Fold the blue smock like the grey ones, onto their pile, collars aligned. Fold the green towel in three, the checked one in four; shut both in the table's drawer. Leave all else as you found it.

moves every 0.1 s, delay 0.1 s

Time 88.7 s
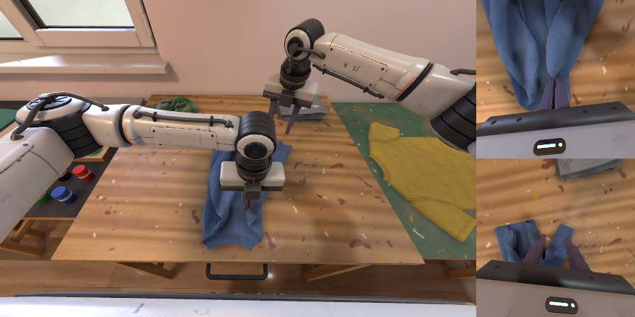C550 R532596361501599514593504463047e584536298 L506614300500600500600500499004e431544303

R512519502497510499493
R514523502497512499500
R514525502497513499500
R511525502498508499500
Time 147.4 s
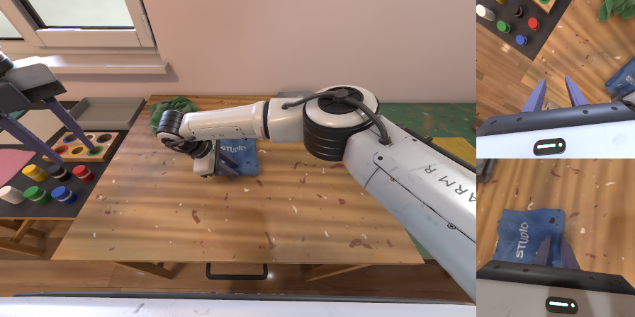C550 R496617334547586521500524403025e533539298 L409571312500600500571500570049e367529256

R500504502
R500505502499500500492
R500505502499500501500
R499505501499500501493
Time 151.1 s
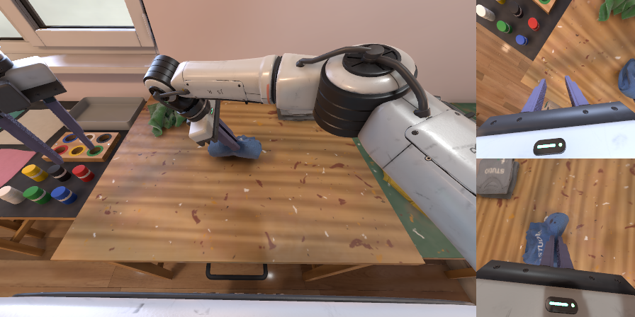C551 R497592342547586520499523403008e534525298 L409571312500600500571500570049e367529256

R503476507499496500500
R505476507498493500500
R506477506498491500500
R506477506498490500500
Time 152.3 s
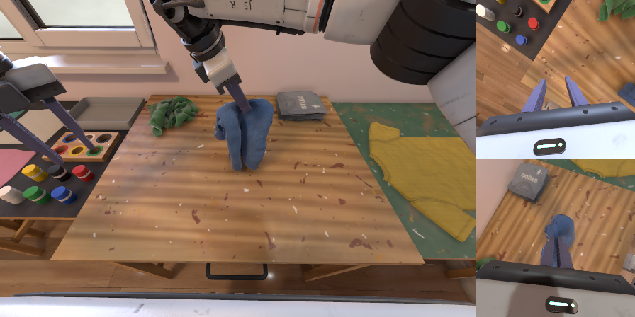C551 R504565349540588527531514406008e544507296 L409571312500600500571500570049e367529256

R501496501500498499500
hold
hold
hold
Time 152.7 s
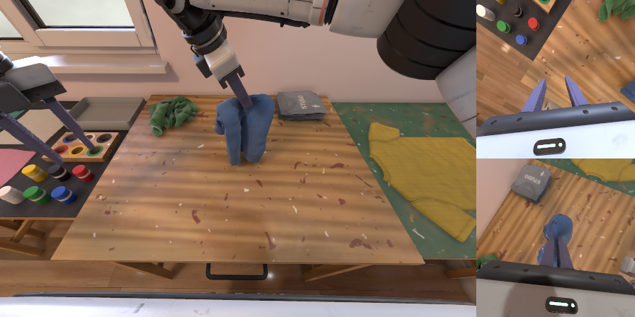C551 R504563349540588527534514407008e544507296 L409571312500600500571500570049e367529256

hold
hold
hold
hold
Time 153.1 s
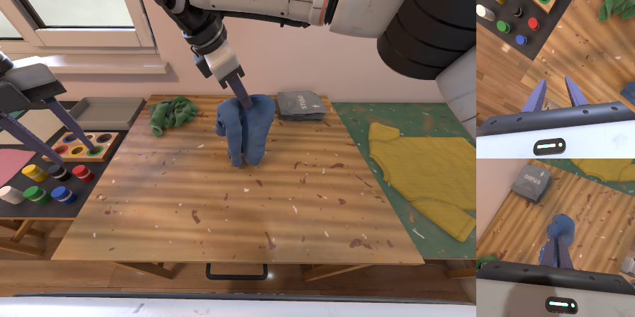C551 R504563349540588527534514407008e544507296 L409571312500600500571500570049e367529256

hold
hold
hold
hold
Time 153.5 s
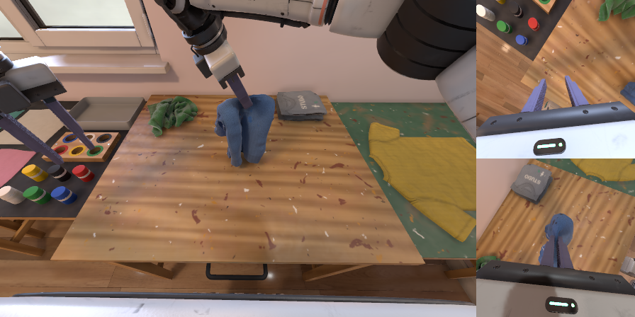C551 R504564349540588527534514407008e544507296 L409571312500600500571500570049e367529256

hold
hold
hold
hold
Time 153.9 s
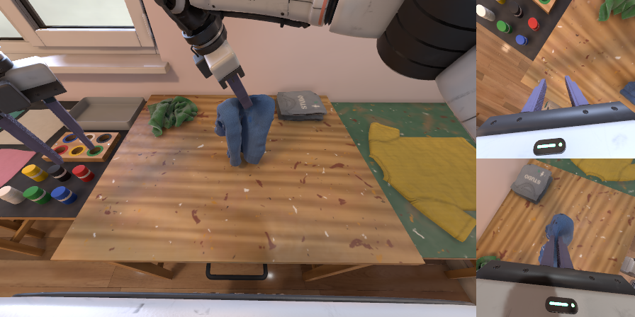C551 R504564349540588527534514407008e544507296 L409571312500600500571500570049e367529256

hold
hold
hold
hold
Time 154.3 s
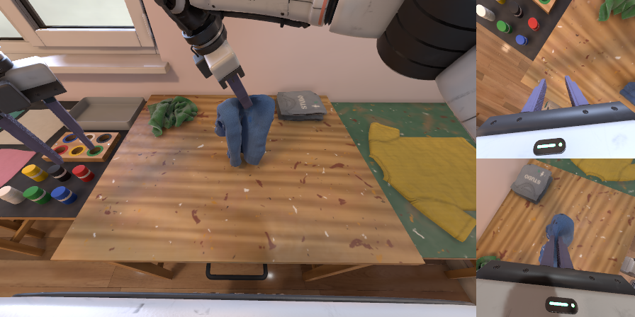C551 R504564349540588527534514407008e544507296 L409571312500600500571500570049e367529256

hold
hold
R498499500499497500500
R496499500499495500500
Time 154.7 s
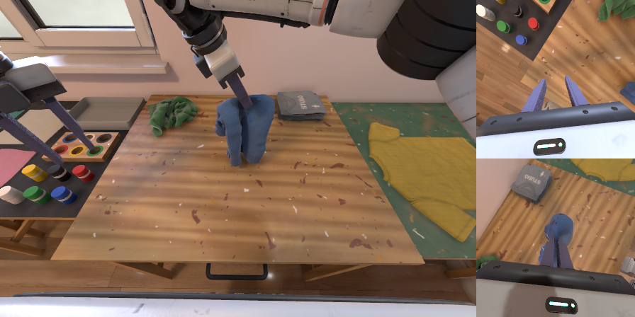C551 R504564349540588527534514407008e544507296 L409571312500600500571500570049e367529256

R493498499500492500500
R491498499500490499500
R489498499499487499500
R487498499498485499500
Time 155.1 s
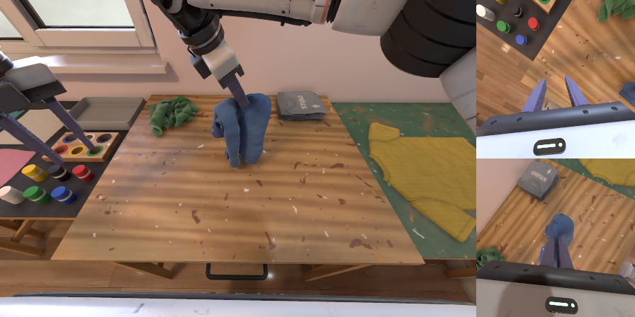C551 R501563349537588531544513411008e544506296 L409571312500600500571500570049e367529256

R486497498498483499500
R484497498498482499500
R484497499499482499500
R484497499499482499500
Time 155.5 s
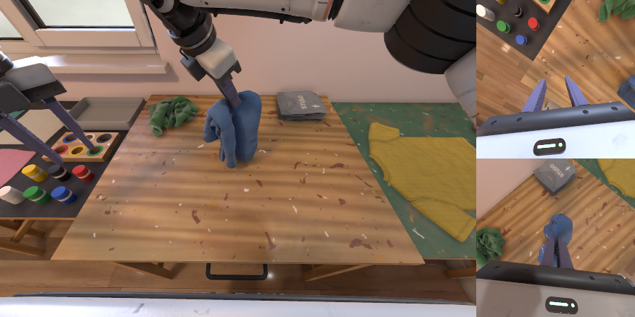C551 R495562348530588537564510424008e544505295 L409571312500600500571500570049e367529256

R485498499499481499500
R486499498499481499500
R487501499499482499500
R488502499499482498500
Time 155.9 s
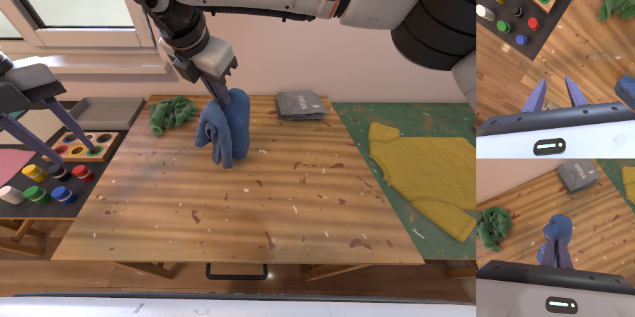C551 R489561348521588543583507445008e546504295 L409571312500600500571500570049e367529256

R488503499499482498500
R488503499499482498500
R488503500499482499500
R489503500500482499500
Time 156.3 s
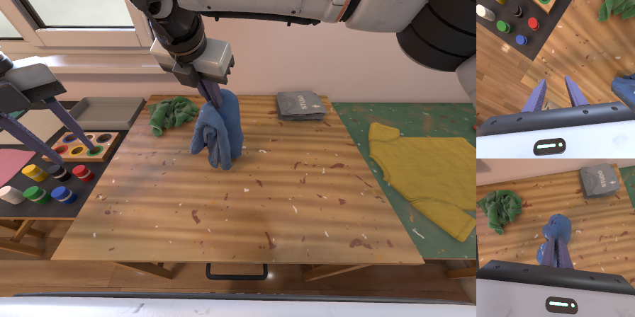C551 R483562347512588546595504469007e548505296 L409571312500600500571500570049e367529256

R491504499500482498500
R493506499499483498500
R499511499499489501500
R507516500500495503500
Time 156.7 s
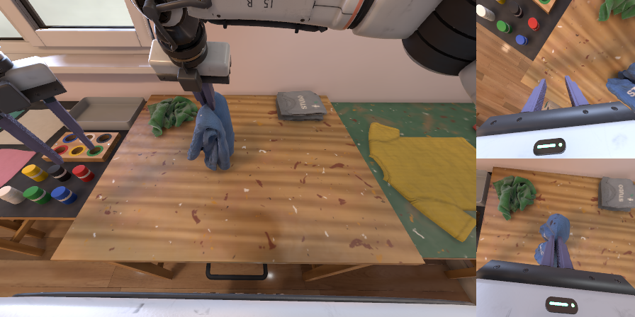C550 R479564347501588547600501495007e551507297 L409571312500600500571500570049e367529256

R512519500500499504500
R514521500500500505500
R515521500500500505500
R516521499500500505500
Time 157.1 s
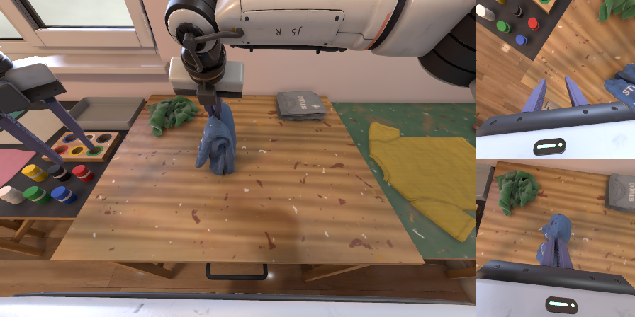C551 R483572347494588547600507499007e561511299 L409571312500600500571500570049e367529256

R517520499500500504500
R518520499500500503500
R518519499499500503500
R519518500499500503500
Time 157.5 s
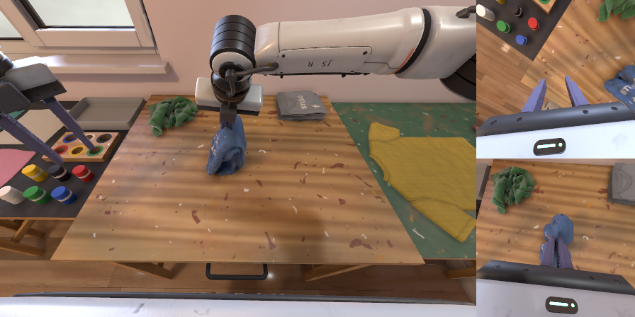C551 R491581347489588547599513499007e572516299 L409571312500600500571500570049e367529256

R519518500500500503500
R519518499500500503500
R519518500500500503500
R519518500500500503500
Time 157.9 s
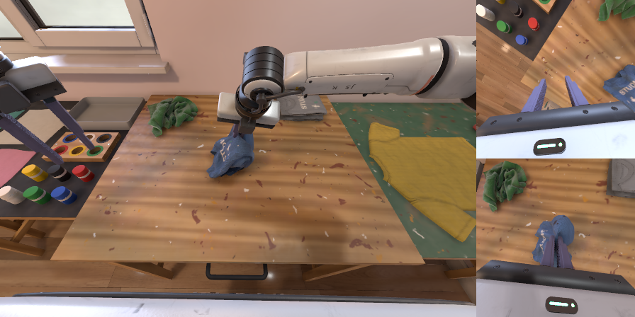C551 R499589347485587547598517499007e582522298 L409571312500600500571500570049e367529256

R519519500500500503500
R519518500500500503500e521508492
R520518500
R520518499500499501500
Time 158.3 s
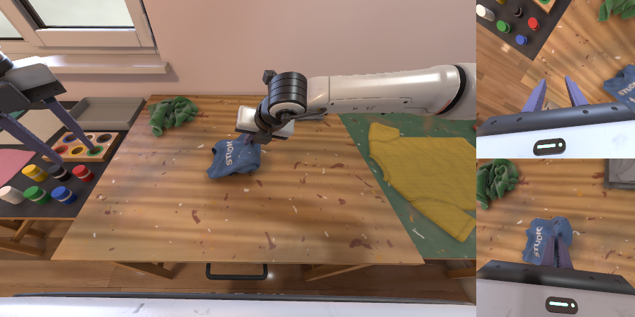C551 R508598347481586547598522499007e591526295 L409571312500600500571500570049e366529256

R520519499
R520518500
R520518500
R520518500
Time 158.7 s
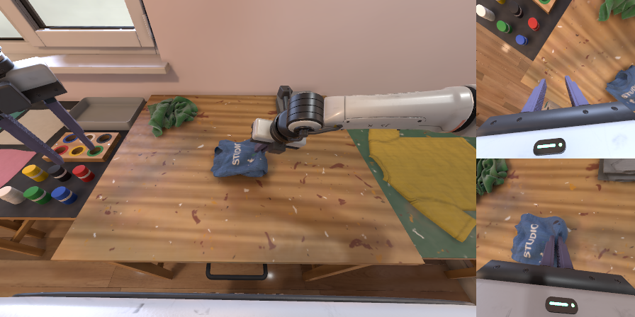C551 R516606347480586547597523500007e599531291 L409571312500600500571500570049e366529256

R519517500
R518515499
R517512499
R515510500500501500500e510500493
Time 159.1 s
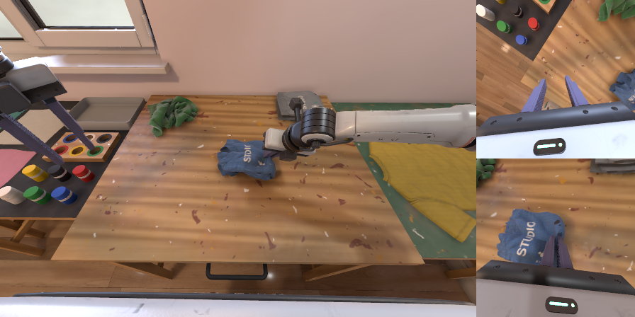C550 R525613347480586547597523500007e605535287 L409571312500600500571500570049e366529256

R511508500
R507505500500500500500
R505504500
hold
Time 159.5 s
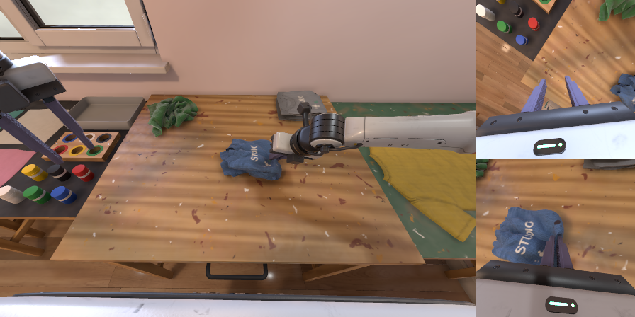C550 R529615347479586547597524500007e609535285 L409571312500600500571500570049e367529256

hold
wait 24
R502503500
R504503500499500499513
R505503500
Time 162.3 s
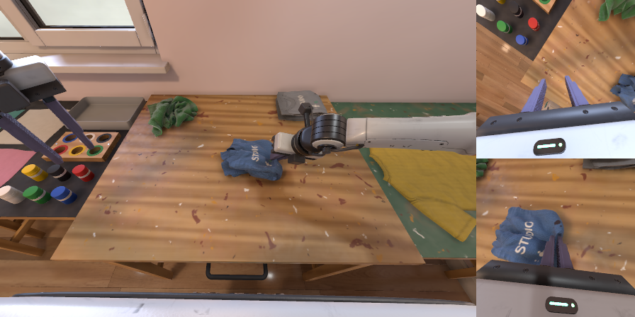C550 R530615347479586547597524500007e609535285 L409571312500600500571500570049e367529256

R506503500500500499527
R506503500
R505502500500500500529
R504497499
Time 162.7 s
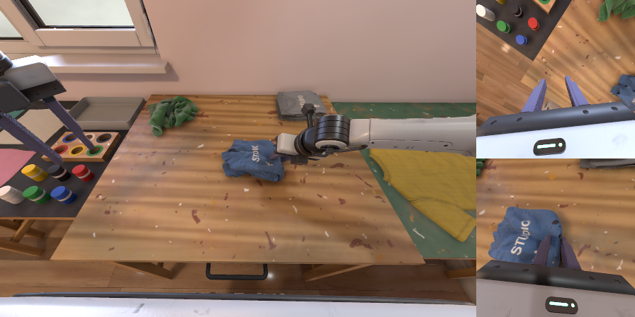C550 R532616347480586547597523500035e610535283 L409571312500600500571500570049e367529256

R505492497
R506485495
R506478493500500499505
R508475492
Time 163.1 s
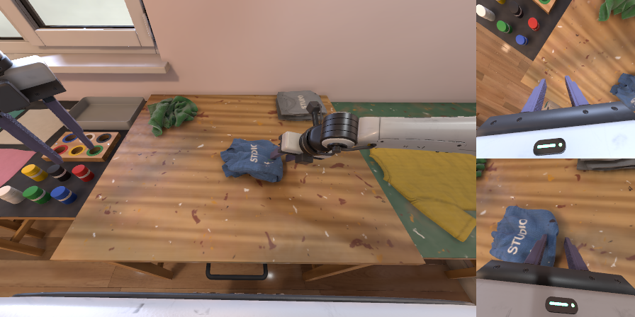C551 R534613345480586547597523500045e613534281 L409571312500600500571500570049e367529256

R510476492499500499500
R514478492498500496500e506483492
R518481491498500493500
R521482492498500491500
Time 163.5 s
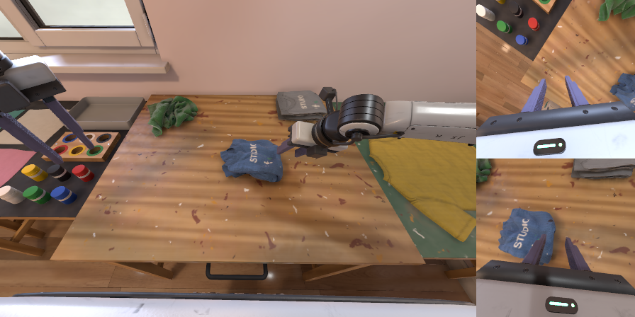C551 R539602342482587546598520499050e616528277 L409571312500600500571500570049e366529256

R522483492497500491500
R522483492497500491500
R521483492498500491500
R517486494499500493500
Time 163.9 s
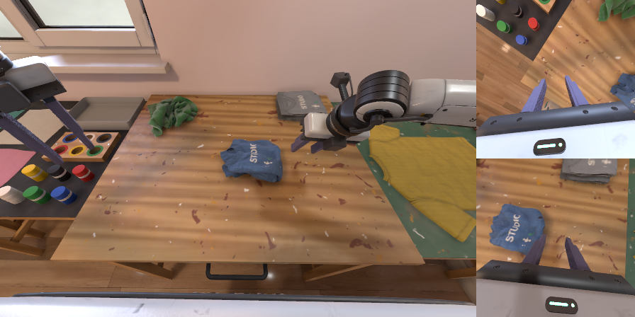C551 R550594338495590543600505499050e618521273 L409571312500600500571500570049e367529256

R512491496499500495500
R506496498
hold
hold
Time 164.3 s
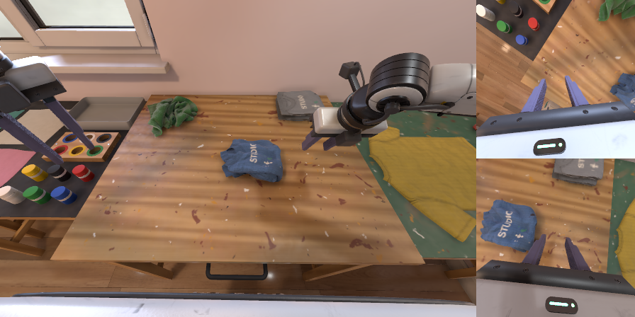C550 R554590336501591542600500499050e619520272 L409571312500600500571500570049e367529256

R497500501499498499500
R493500501498495498497
R489500502497492498500
R486500503497489498500
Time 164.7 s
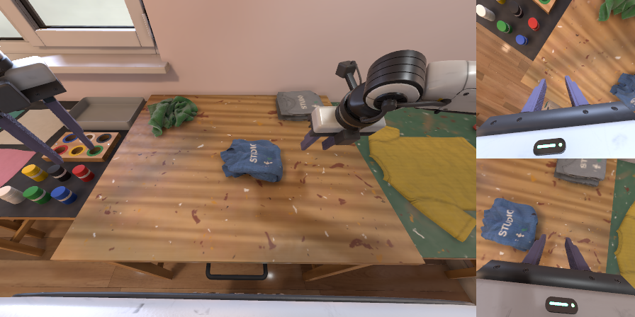C550 R552590336501591541600498503050e618520273 L409571312500600500571500570049e367529256

R482499503496487497500
R479499503495485496500e484492515
R477499504495484496496
R477499504495484496494
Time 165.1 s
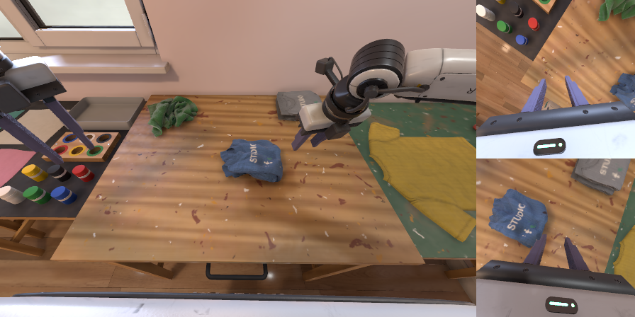C551 R545590338498594535597494522047e612518279 L409571312500600500571500570049e367529256

R478499503495483496500
R478499503495483496500
R478499504495484496500
R478499504495484496496
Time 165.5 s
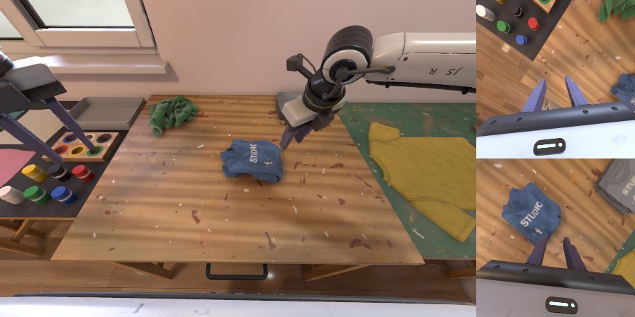C550 R535590339496596526588491546041e603516286 L409571312500600500571500570049e366529256

R478499504495484497500
R478499504495484497497
R478499503495484496500
R478499504496484496500
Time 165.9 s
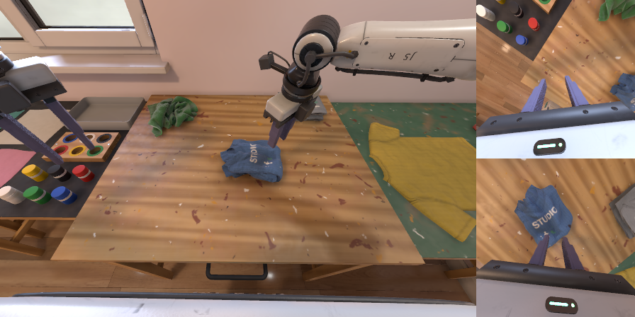C550 R525589341497598518574491567034e593516292 L409571312500600500571500570049e366529256

R478500504496484496500
R478501504495484496500
R477504503496483497500
R476507503497483498497
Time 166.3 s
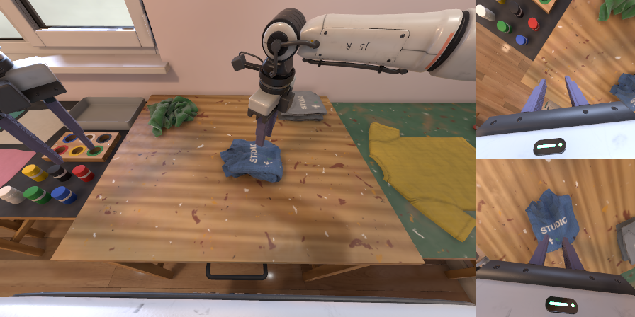C550 R516589342500600510554492584034e580517297 L409571312500600500571500570049e367529256

R476509504497483499500
R476511504497483500497
R476512504498483500500
R476512503498483499500
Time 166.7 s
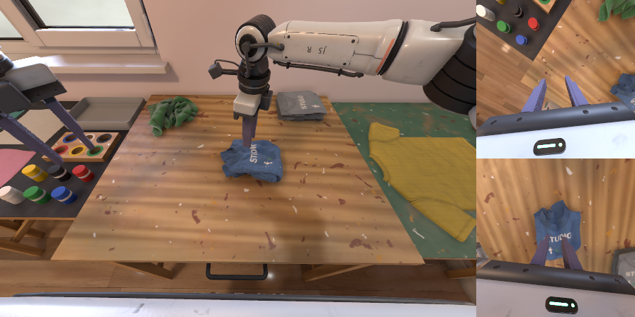C551 R505593344500600504530496595031e569521301 L409571312500600500571500570049e367529256

R477512503498483499500
R479514503498484500500
R485521503499489500500
R491528502500495500500
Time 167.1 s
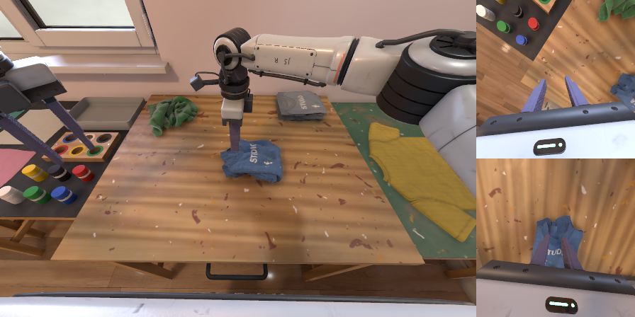C550 R495599345500600500505500600031e557526302 L409571312500600500571500570049e367529256

R496530501500498500500
R499526501
R500520501
R500515500
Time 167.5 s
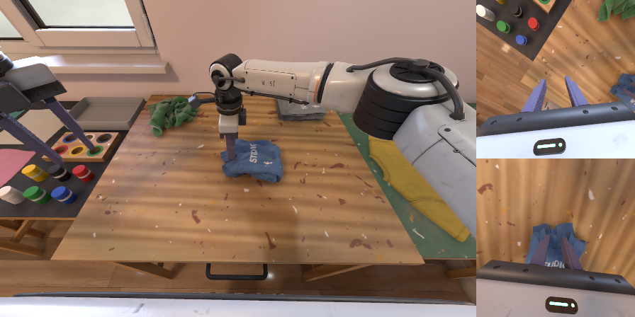C551 R493611346501600499500501600031e552533302 L409571312500600500571500570049e367529256

R500508500
hold
hold
hold
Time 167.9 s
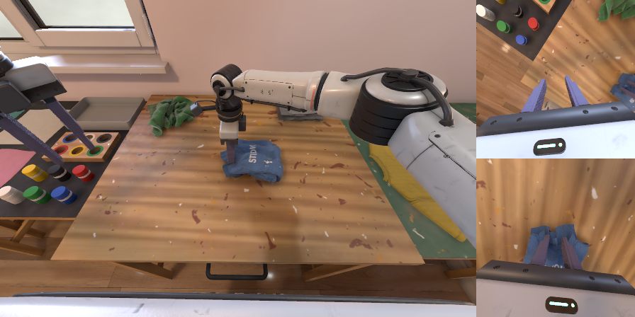C550 R493615346500600500500500600031e552535302 L409571312500600500571500570049e367529256

hold
hold
hold
R500500500500500500469
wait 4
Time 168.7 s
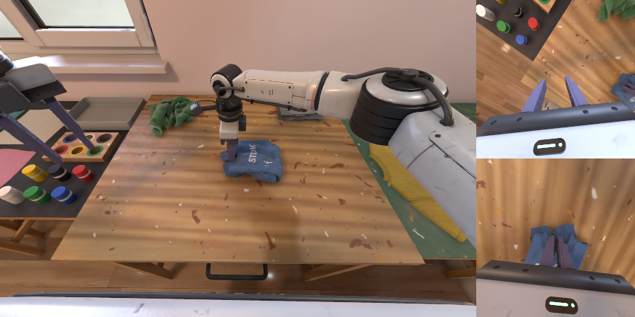C550 R493615346500600500500500600003e552535302 L409571312500600500571500570049e367529256

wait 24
R500496500
R501492500
R503488500
R504484500
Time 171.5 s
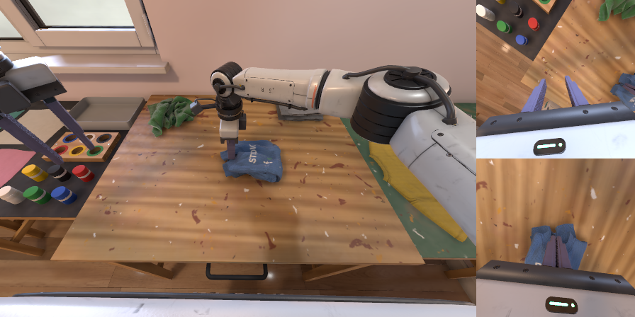C550 R493612346500600500500500600003e553533302 L409571312500600500571500570049e367529256

R506479500
R508477500
R511476500
R514476500
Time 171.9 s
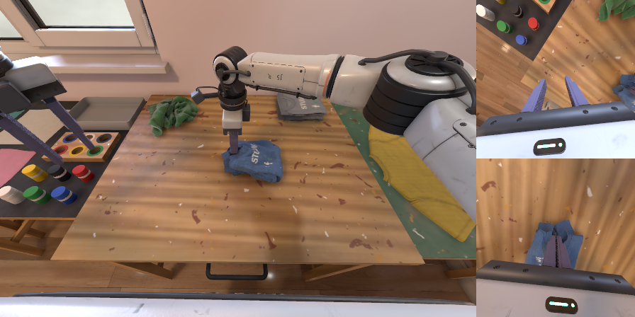C551 R495604346500600500500500600003e556529302 L409571312500600500571500570049e367529256

R516477499e515484498
R517477499
R517477500
R517478500
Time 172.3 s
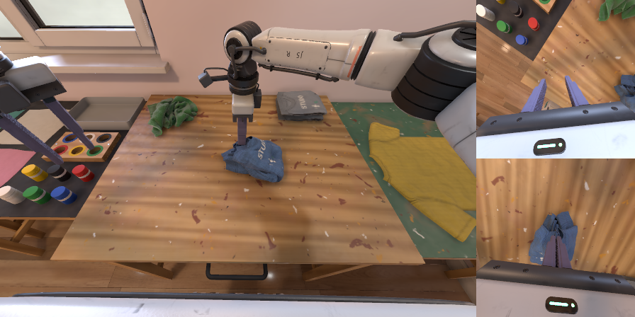C551 R503593345500600500500500600003e564521301 L409571312500600500571500570049e367529256

R518480500
R520482499
R523485499
R526489499
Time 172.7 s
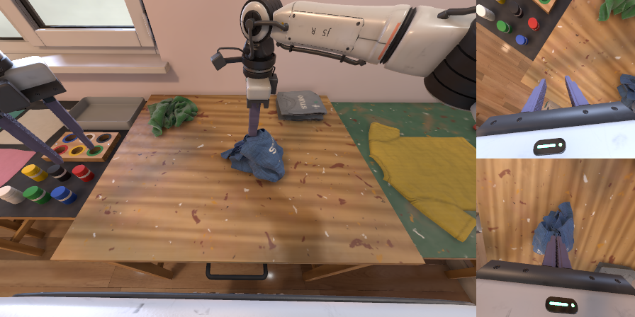C551 R511584345500600500500500600003e572517299 L409571312500600500571500570049e367529256

R527491500
R527491500
R526491499
R527492499
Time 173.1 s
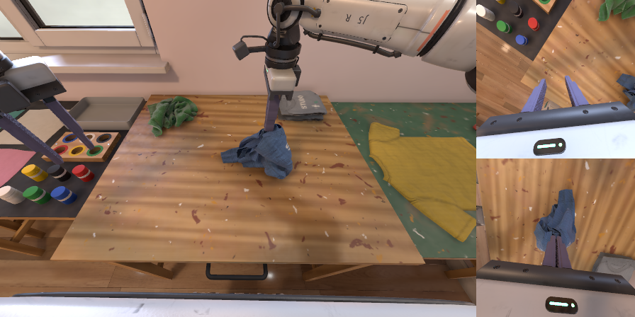C551 R522581345500600500500500600003e580516297 L409571312500600500571500570049e367529256

R527495499
R526498500
R526503500
R526508499
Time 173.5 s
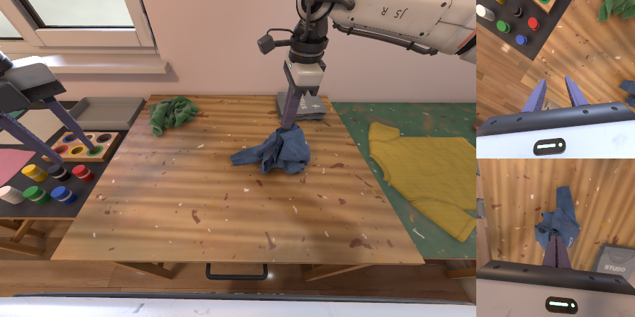C551 R533578345500600500500500600003e588516294 L409571312500600500571500570049e367529256

R526511499
R526511499
R526511499e517503491
R526511499e517503490
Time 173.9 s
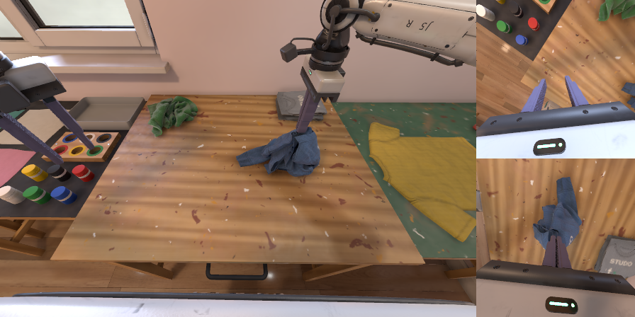C551 R545582345500600500500500600003e597518291 L409571312500600500571500570049e367529256

R526511499e516506491
R526512499e515506491
R525513499
R524515499
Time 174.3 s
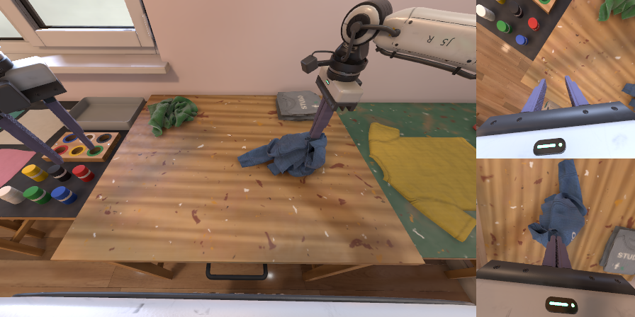C551 R557588344500600500500500600003e606521286 L409571312500600500571500570049e367529256

R522517499
R522518499
R522518499
R522518500
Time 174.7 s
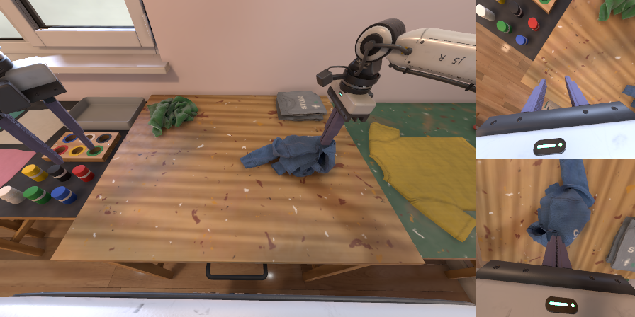C551 R566595344500600500500500600003e610524283 L409571312500600500571500570049e367529256

R522518500
R522518499
R521518499
R520519499
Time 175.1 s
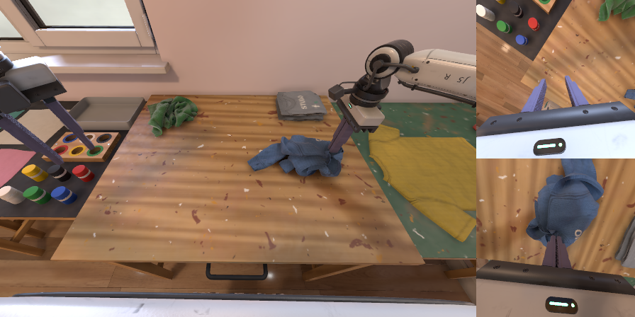C551 R576603344500600500500500600003e614528279 L409571312500600500571500570049e367529256

R518520499
R517520499
R515517500
R512514500
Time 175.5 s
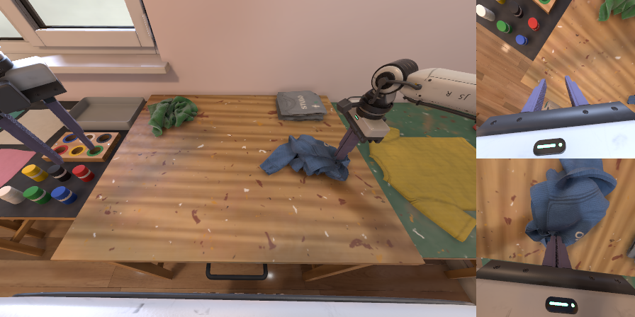C550 R585612343500600500500500600003e617532277 L409571312500600500571500570049e367529256

R508511500
R506508499
R504505499
hold
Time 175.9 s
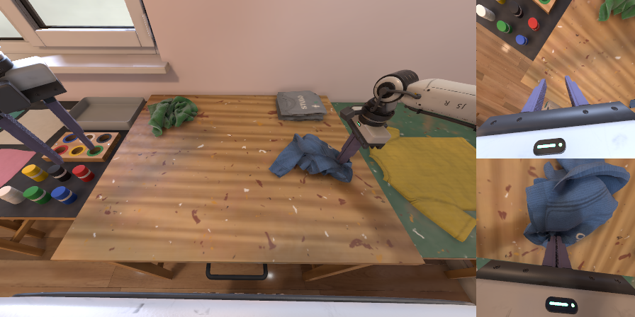C550 R588616343500600500500500600003e617534276 L409571312500600500571500570049e367529256

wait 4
R500501500500500500510
R500501500500500500505
R501501501500500500515
R501500501
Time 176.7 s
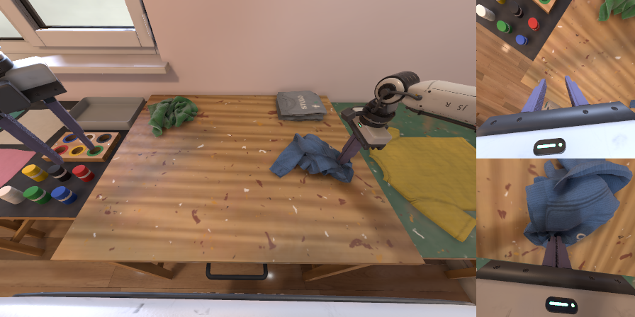C550 R588617343500600500500500600008e618534276 L409571312500600500571500570049e367529256

R500499501500500500525
R500498500
R502496500500500500520
R504488500
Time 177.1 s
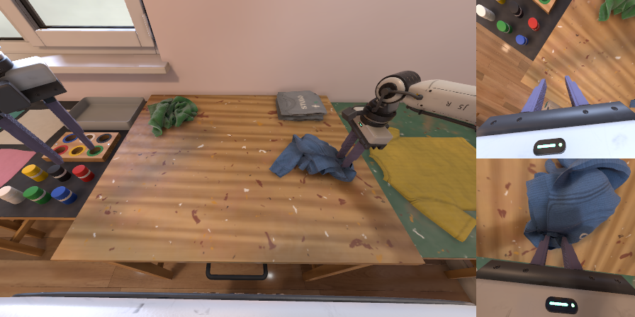C551 R589616343500600500500500600031e618534276 L409571312500600500571500570049e367529256

R506478499
R507472498e503486496
R508470498
R508471499500500500503
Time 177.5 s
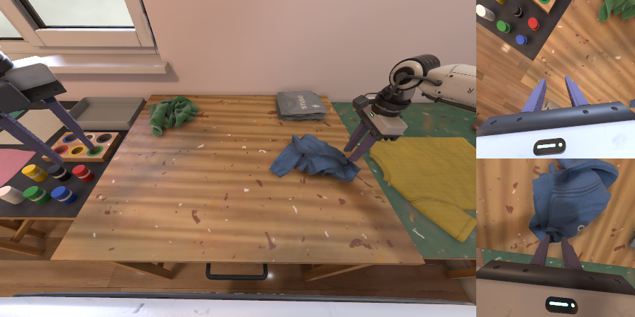C550 R592604343500600500500500600031e619528273 L409571312500600500571500570049e367529256

R508473499
R507477499
R505484499
R503490499
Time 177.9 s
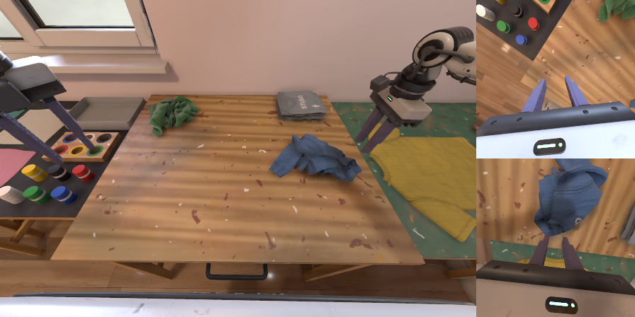C550 R595595342500600500500500600034e620525272 L409571312500600500571500570049e367529256

hold
hold
hold
hold
L505500501501499499500
